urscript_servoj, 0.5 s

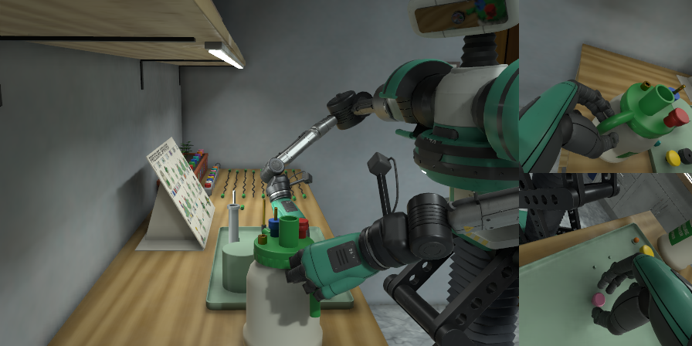R joints 67 78 -92 108 116 -59 -93, 326 -262 31, 0 0 -100, -29 96 0, 28, tips 15 26 124, 23 69 126, 6 69 125, -10 40 66, -21 39 60. L joints 8 93 -27 125 116 -17 32, 416 193 181, -6 -82 -57, -98 -5 17, 21, tips 15 -29 125, 24 -65 126, 7 -65 126, -10 -41 65, -21 -39 59. Torso joints 281. Base. Camera 622 859 474, -17 -96 -20, -98 17 1
servoj([1.1666, 1.3529, -1.6109, 1.8907, 2.0168, -1.0321, -1.6187]) # right
rq_move(181) # right
set_thumb([0.015, 0.026, 0.124]) # right
set_index([0.023, 0.069, 0.126]) # right
set_middle([0.006, 0.069, 0.125]) # right
set_ring([-0.010, 0.040, 0.066]) # right
set_little([-0.021, 0.039, 0.060]) # right
servoj([0.1335, 1.6177, -0.4712, 2.1809, 2.0225, -0.2928, 0.5518]) # left
rq_move(199) # left
set_thumb([0.015, -0.029, 0.125]) # left
set_index([0.024, -0.065, 0.126]) # left
set_middle([0.007, -0.065, 0.126]) # left
set_ring([-0.010, -0.041, 0.065]) # left
set_little([-0.021, -0.039, 0.059]) # left
set_torso([0.281])
set_base([0.000, 0.000, 0.0000])

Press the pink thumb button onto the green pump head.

servoj([1.1548, 1.3413, -1.6144, 1.8772, 2.0149, -1.0204, -1.6281]) # right
rq_move(197) # right
set_thumb([0.015, 0.030, 0.124]) # right
set_index([0.023, 0.063, 0.125]) # right
set_middle([0.006, 0.064, 0.125]) # right
set_little([-0.021, 0.038, 0.060]) # right
servoj([0.1334, 1.6181, -0.4717, 2.1812, 2.0234, -0.2925, 0.5511]) # left
set_base([0.000, 0.000, 0.0002])
